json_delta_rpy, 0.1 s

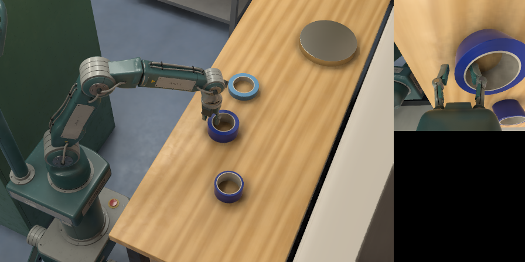R 323 -416 35, 0 -1 -100, 0 -100 1, 35. Base. Camera -717 -837 1570, 52 24 -82, 42 -91 1

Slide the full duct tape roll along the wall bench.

{"arm": {"grip": 0.02}}
